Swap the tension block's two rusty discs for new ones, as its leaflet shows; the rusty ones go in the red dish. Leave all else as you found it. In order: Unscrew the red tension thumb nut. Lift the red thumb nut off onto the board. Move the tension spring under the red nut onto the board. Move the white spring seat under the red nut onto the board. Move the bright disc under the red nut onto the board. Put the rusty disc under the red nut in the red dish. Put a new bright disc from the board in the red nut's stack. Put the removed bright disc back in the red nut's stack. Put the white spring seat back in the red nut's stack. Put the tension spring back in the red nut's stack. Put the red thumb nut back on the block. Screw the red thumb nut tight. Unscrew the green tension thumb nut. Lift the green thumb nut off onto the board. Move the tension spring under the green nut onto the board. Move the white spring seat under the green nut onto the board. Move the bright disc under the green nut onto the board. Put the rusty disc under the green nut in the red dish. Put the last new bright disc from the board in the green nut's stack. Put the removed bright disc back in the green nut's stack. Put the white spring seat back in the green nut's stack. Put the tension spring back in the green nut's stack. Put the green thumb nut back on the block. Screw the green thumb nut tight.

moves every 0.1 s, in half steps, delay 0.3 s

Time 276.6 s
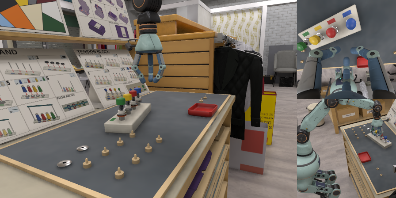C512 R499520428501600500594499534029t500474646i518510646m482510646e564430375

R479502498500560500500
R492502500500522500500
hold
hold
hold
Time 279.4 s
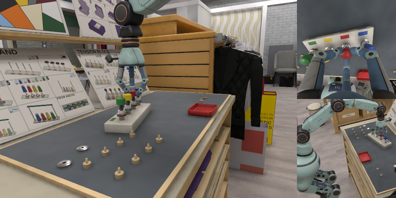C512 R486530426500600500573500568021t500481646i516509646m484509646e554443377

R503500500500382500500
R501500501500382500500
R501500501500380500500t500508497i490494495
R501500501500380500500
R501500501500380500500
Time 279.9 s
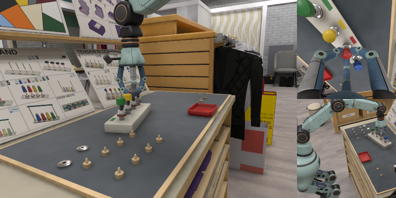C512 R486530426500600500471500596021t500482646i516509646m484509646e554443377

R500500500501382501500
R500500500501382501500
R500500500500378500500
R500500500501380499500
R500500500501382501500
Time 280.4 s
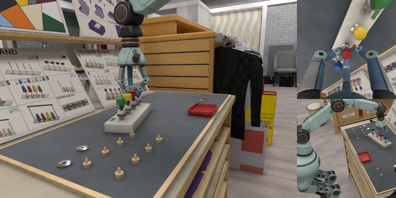C512 R486530426500600500401500515021t500482646i516509646m484509646e554443377

R500500500501380501500
R500500500500382500500
R500500500500380500500
R500500500500380500500
R500500500501382501500
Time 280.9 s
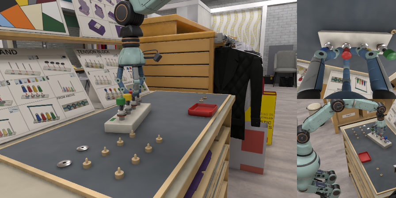C512 R486530426500600500443500418021t500482646i516509646m484509646e554443377

R500500500501382501500
R500500500500388500500t500506498i494495497m508496497
R499500499500430500500t500502499i498498499m503499499
R499500499500474500500t500499500i501501500m499501500
R500500500500496500500t500497500i502502500m497501500
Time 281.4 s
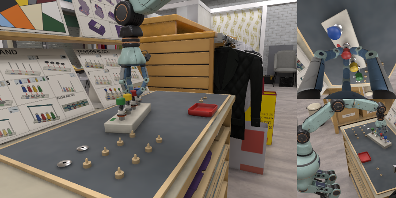C512 R486530426500600500549500413021t500482647i515509646m483509646e554443377

Rt500497500i502502500m497501500
hold
Rm500501500
Rt500499500i501500500m500501500
R500500500500508500500i501500500
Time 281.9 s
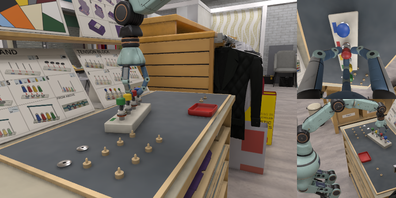C512 R486530426500600500566500425028t500478647i518511646m480510646e554443377

R500500500500550500500
R500500500500594500500i501501500m499500500
R500500500500616500500
R500500500500618500500
R500500500499618499500
R500500500499620499500
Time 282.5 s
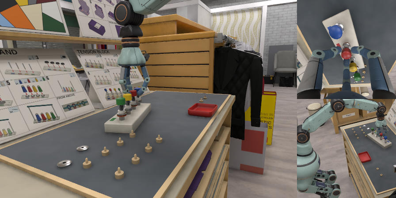C512 R486530426500600500535500406030t500477647i519511646m480511646e554443377

R500500500500620500500
R500500500500620500500
R500500500500620500500
R500500500500620500500
R500500500500620500500
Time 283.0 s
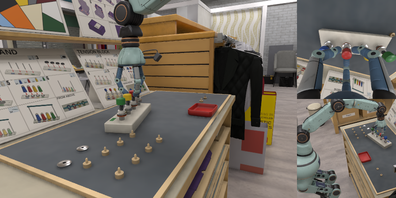C512 R486530426500600500431500427030t500477647i520512646m480511646e554443377

R500500500499618501500
R500500500499620501500
R500500500499620499500
R500500500499620499500
R500500500500620500500
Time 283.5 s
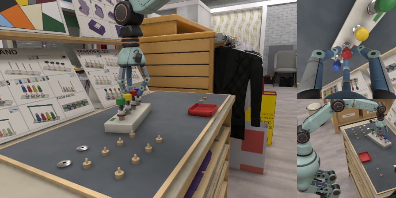C512 R486530426500600500405500530030t500477647i520512646m480511646e554443377

R500500500500620500500
R500500500500620500500t500506499i497498500m504498500
R500500500500618500500t500506499
R500500500500612500500t500505500i497498500m504498500
R500500500500570500500t500499500i496498500m504498500
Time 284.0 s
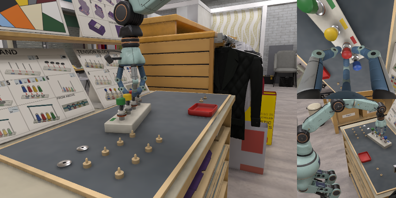C512 R486530426500600500487500599030t500477647i520512646m480511646e554443377

Rt500501500i500499500m501500500
Rt500504498i496498498m504497498
R500500500500500500500t500508497i492496496m508495496
Rt500510496i489495495m511493495
R500500500500492500500m510494495
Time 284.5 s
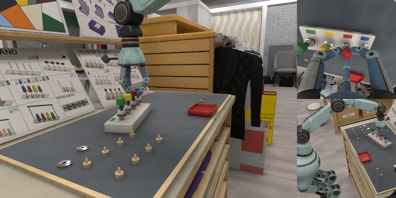C512 R486530426500600500558500581024t500480647i518510647m483510647e554443377

R500498500501450501500
R499498501501406501500i491494495
R499498501500384500500
R500498500500382500500
R500498500500380500500
R500498500500382500500
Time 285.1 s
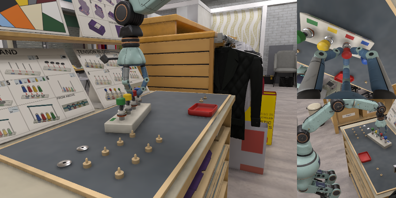C512 R486530426500600500526500597021t500482646i516510646m484509646e554443377

R500498500500378500500
R500498500500380500500
R500498500500380500500
R499498499500380500500
R499498499500380500500
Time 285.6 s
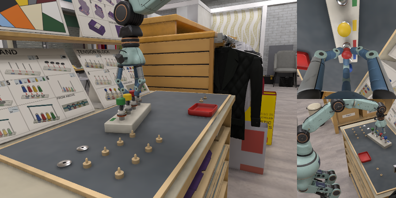C512 R486530426500600500424500566021t500482646i516510646m484509646e554443377

R500498500500382500500
R501498499500380500500
R501498499500382500500i492493495m511495494
R501498499500380500500
R501498499500382500500
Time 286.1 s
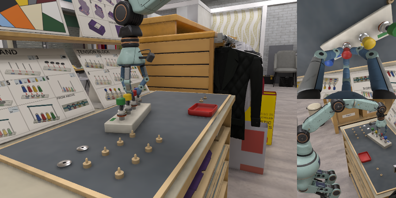C512 R486530426500600500408500460021t500482646i516510646m484509646e554443377

R501498499500382500500
R501498499500382500500
R501498499500378500500
R503498500500388500500t500506497i494495497m508497496
R503498500500432500500t500502499i498498499m503499499
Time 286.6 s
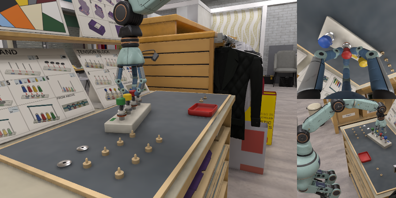C512 R486530426500600500495500400021t500482646i516510646m484509646e554443377

R501498501500474500500t500499500i501501500m499500500
Rt500497500i503502500m497502500
Rt500497500
hold
R501500499500510500500i500499500
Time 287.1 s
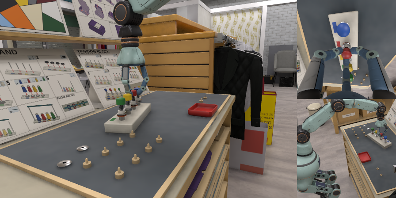C512 R486530426500600500566500425023t500481647i517510646m483509646e554443377

R501502499500550500500t500499500i501500500
R500500500500594500500t500499500
R499500501500616500500m499501500
R500500500500618500500
R500500500500620500500i501500501
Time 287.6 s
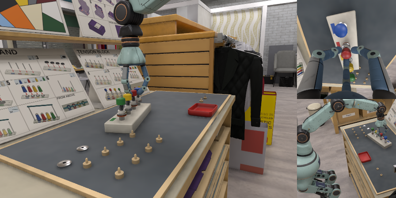C512 R486530426500600500554500416028t500478647i519511646m480511646e554443377

R500500500500620500500
R500500500500620500500
R500500500499620501500
R500500500499618501500
R500500500499618499500
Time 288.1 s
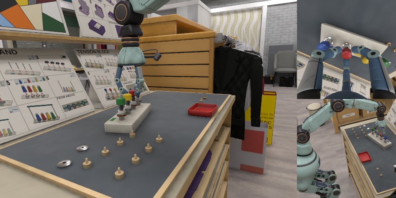C512 R486530426500600500449500414031t500477647i521512647m480512646e554443377

R500500500499620499500
R500502500500618500500
R500500500500618500500
R500500500500620500500
R500500500499620501500
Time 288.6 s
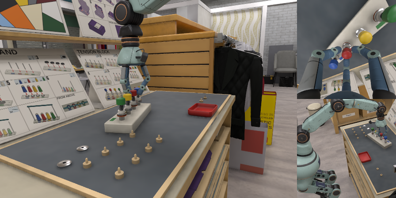C512 R486530426500600500400500510031t500477647i521512647m479512646e554443377

R500500500499620501500
R500500500500620500500
R500500500499618499500
R500500500500618500500
R500500500500620500500
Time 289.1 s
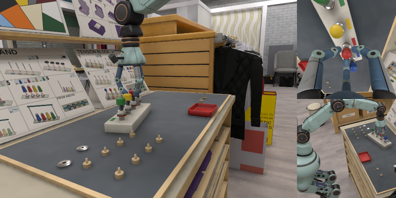C512 R486530426500600500465500594031t500477647i521512647m479512646e554443377

R499500499500620500500
R500500500500620500500
R500500500500618500500
R500500500500618500500t500505500i495497500m504498500
R500500500500620500500
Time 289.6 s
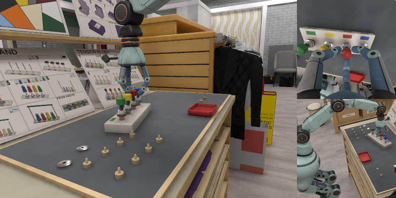C512 R486530426500600500569500572031t500477647i521512647m479512646e554443377

R500500500500610500500t500505500i495497500
R500500500500570500500t500500499i495497500m504498501
Rt500500499i499500499m504498500
Rt500505498i495498497m503498498
Rt500509497i491496495m507496495
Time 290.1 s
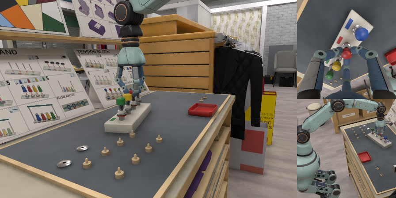C512 R486530426500600500596500472024t500480647i517509647m482510646e554443377

R500500500500492500500i490495496m507496496
R500498500500450500500i491495496
R500498500500406500500
R500498500500386500500m508496496
R500498500500382500500t500508497i490493495m509495495
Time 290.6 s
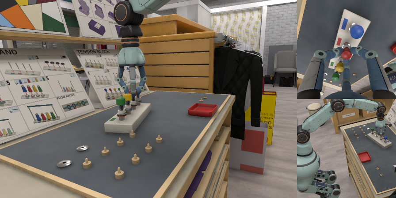C512 R486530426500600500593500463021t500481646i516509647m483510646e554443377

R500500500500380500500t500509497m511495495
R500498500500380500500i489492494
R500498500500380500500
R501500501500380500500t500509496
R501498501500382500500i489491494
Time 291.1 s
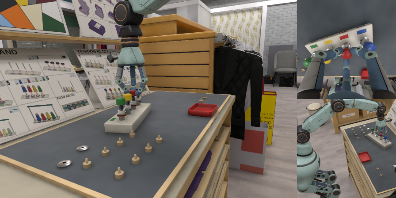C512 R486530426500600500580500559021t500482646i516509647m483509646e554443377

R500498500500382500500
R500500500500380500500
R500500500500382500500
R500498500500382500500
R500498500500380500500
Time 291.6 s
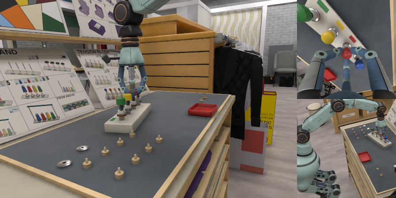C512 R486530426500600500481500598021t500482647i516509647m483509646e554443377

R500500500500380500500
R500498500501380501500
R500498500500380500500
R500500500500380500500
R500500500500380500500i489491494m512495494
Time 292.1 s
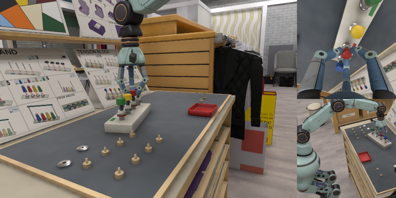C512 R486530426500600500403500526021t500482647i516509647m483509646e554443377

R500498500500380500500
R500498500500382500500
R500500500501380501500
R501498499501382501500
R501498499500382500500
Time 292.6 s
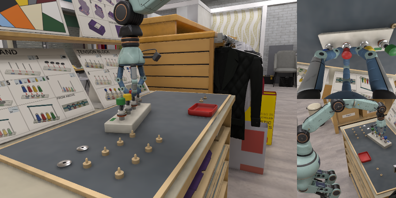C512 R486530426500600500435500424021t500482647i516509647m484510646e554443377

R500500500500382500500
R500500500500390500500t500507497i492493496m509497496
R501498499500428500500t500502499i497498499m503499499
R500500500500474500500t500499500i501501500m499500500
R500500500t500497500i503502500m497502500
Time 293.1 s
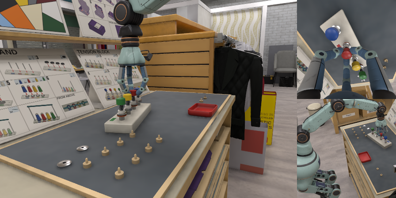C512 R486530426500600500539500408021t500482647i516509647m484509646e554443377

Rt500496500i503502500m497502500
hold
Ri502501500m499500500
hold
R500500500500508500500
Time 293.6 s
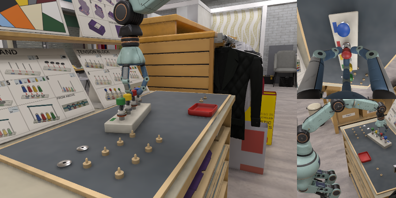C512 R486530426500600500566500425027t500478647i518511647m481511646e554443377

R500500500500550500500m500501500
R500500500500594500500
R500500500500616500500
R500500500500618500500
R500500500500620500500
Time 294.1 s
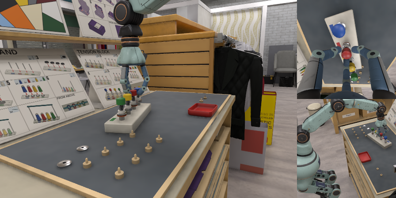C512 R486530426500600500545500411030t500477647i520512647m480512646e554443377

R500500500500618500500
R500500500499620499500
R500500500497620500500
R500500500500620500500
R500500500500620500500
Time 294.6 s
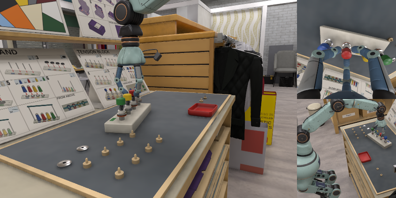C512 R486529426500600501440500420031t500477647i520512647m480512646e554443377

R500500500500618500500
R501500501500620500500
R500500500500620500500
R500500500499620501500
R500500500499620501500
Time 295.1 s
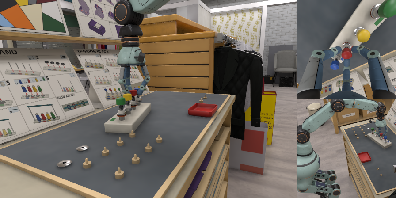C512 R486530426500600500402500520031t500477647i520512647m480512646e554443377

R500500500500620500500
R500500500499618499500
R500500500499620499500t500506500i494497499m504497500
R500500500500620500500
R500500500500610500500t500506500m504497500
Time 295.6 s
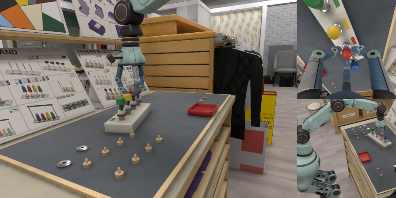C512 R486530426500600500475500597031t500477647i520512647m480512646e554443377

R500500500500570500500t500500499i499500500m504497500
Rt500503498i496499498m503498498
Rt500507497i492496497m506496497
R500500500500500500500t500509497i490496496m507496496
Rt500508497
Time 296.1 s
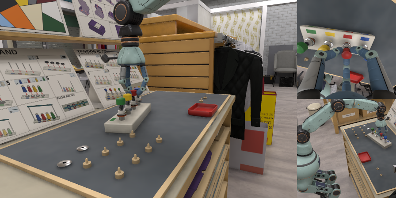C512 R486530426500600500558500581023t500480647i518509647m483510647e554443377

R501498501500492500500
R501498501500450500500
R501500501501406501500i491496496m508495496
R501498501501384501500t500508496i490495495m510495495
R501498501500378500500t500509496i489494495m511495495
R501500501500378500500i489494494
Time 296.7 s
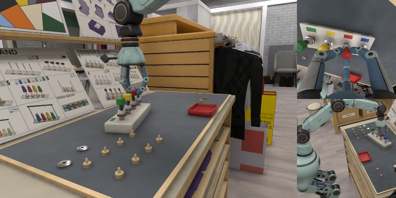C512 R486530426500600500545500589021t500482647i516509647m483509646e554443377

R501498501500378500500
R501498501500380500500
R500498500500380500500
R500498500501382501500
R500498500501382501500
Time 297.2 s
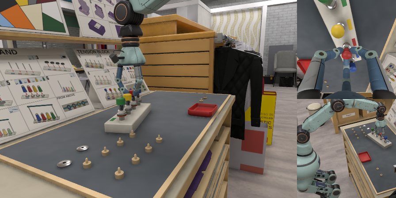C512 R486530426500600500441500581021t500482647i516509646m484509646e554443377

R499498501500382500500
R499498501500380500500
R500498500501382501500
R500498500501380501500
R500498500500380500500
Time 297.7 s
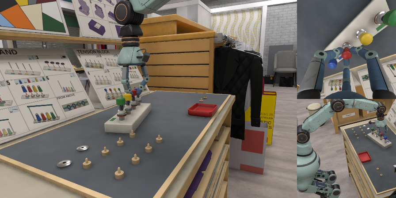C512 R486530426500600500402500481021t500482647i516509646m484509646e554443377

R500498500500382500500
R500498500501380501500
R499498499501380501500
R499498499500380500500
R500498500500388500500t500507497i492495496m509496496
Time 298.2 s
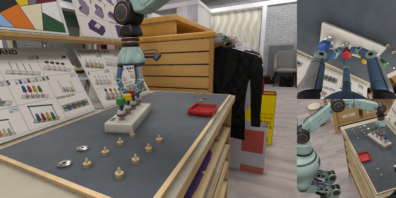C512 R486530426500600500473500404021t500482646i516509646m484509646e554443377

R501498499501432501500t500502499i497498499m503499499
R501498499501476501500t500499500i501501500m499500500
R500500500500496500500t500497500i503502500m497502500
R500500500t500497500i503502500m497502500
hold
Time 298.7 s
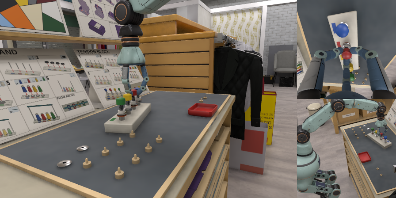C512 R486529426500600500565500424021t500481647i516509646m483509647e554443377

Rt500498500
Ri501501500
R500500500500508500500
R500500500500550500500
R500500500500594500500
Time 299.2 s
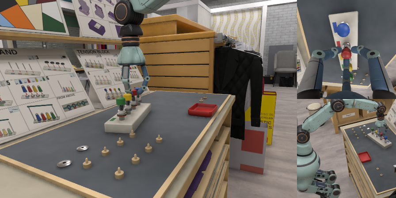C512 R486529426500600500566500425030t500477647i520511647m480511647e554443377

R500500500500614500500
R500500500499618499500
R500500500499620499500
R500500500500620500500
R500500500500620500500
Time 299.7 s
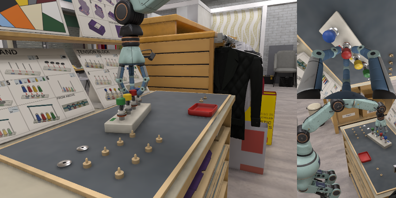C512 R486529426500600500503500400030t500477647i520511647m480511647e554442377

R500500500500620500500
R500502500499622499500
R500500500497620500500
R500500500500620500500
R500500500500618500500
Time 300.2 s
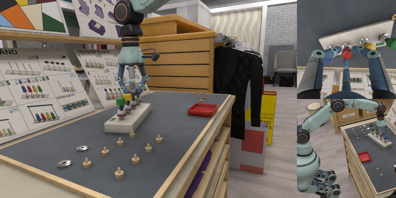C512 R486529426500600500411500454030t500477647i520512647m480511647e554442377

R499500499500620500500
R500500500500620500500
R500500500500618500500
R500500500500618500500
R500500500499620501500
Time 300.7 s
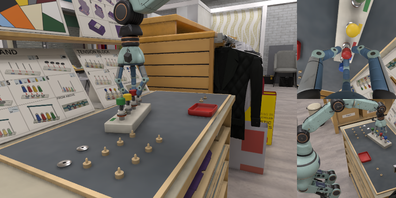C512 R486529426500600500420500561030t500477647i520512647m480511647e554443377

R500500500499620501500
R500500500500620500500
R500500500499620499500
R500500500500620500500
R500500500500620500500
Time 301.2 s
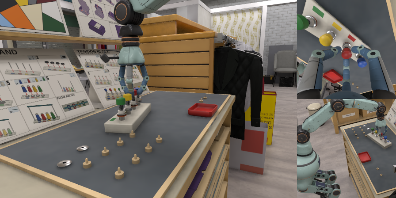C512 R486529426500600500520500598030t500477647i520512647m480511647e554443377

R500498500500618500500
R500500500500618500500t500506500i495498500m505498500
R500500500500620500500
R500500500500610500500t500506500i495497500m505497500
R500500500500570500500t500500499i499499500m505497500
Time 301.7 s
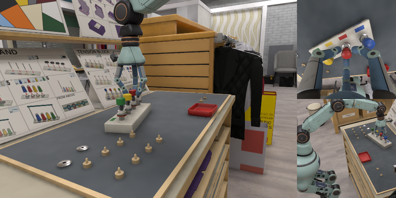C512 R486529426500600500597500525030t500477647i520511647m480511647e554443377

R500500500500524500500t500504498i495498498m504497498
Rt500508496i491496495m508495495
Ri490496495
R500500500500492500500
R500500500500450500500m508494496
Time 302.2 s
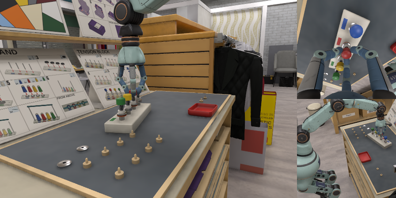C512 R486529426500600500592500461022t500481647i518509647m484510647e554442377

R500498500500406500500
R500498500500384500500
R501500499500382500500t500508497i491495496m510494495
R501498499500382500500t500509497i490494495m512494494
R500498500500380500500i489494495
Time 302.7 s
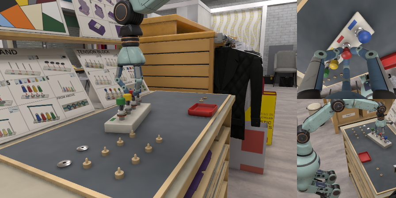C512 R486529426500600500600500508021t500482646i516510646m484509647e554443377

R500500500500382500500t500509496
R501500499501380501500
R503498500500382500500
R501498501500382500500
R501500501500380500500
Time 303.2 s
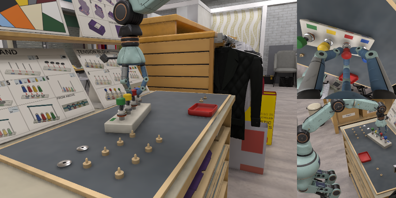C512 R486529426500600500536500593021t500482647i516510646m484509647e554443377

R501498501500380500500
R500498500500382500500
R500500500501380501500
R501500501501380501500
R500498500500380500500
